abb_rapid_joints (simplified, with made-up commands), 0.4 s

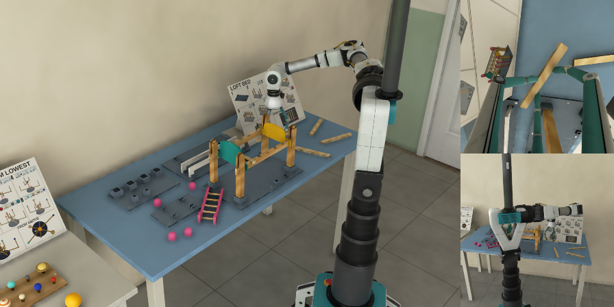R joints 73 81 -92 82 -88 71 50, 441 -532 49, -3 4 -100, -65 76 5, 47, tips 0 -4 196, 37 22 200, -37 22 200. Torso joints 376. Base. Camera 93 1671 1296, 21 -83 -52, -97 -24 0
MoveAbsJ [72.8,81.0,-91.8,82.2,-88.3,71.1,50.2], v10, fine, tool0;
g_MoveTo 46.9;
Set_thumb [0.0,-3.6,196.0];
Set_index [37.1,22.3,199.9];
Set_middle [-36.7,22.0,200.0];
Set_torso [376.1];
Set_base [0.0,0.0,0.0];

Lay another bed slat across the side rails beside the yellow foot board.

MoveAbsJ [82.4,70.2,-85.7,76.8,-91.8,87.4,35.6], v300, fine, tool0;
g_MoveTo 31.9;
Set_thumb [0.0,5.0,192.4];
Set_index [32.4,13.7,198.9];
Set_middle [-33.0,13.8,199.0];
Set_base [0.0,-0.1,0.0];
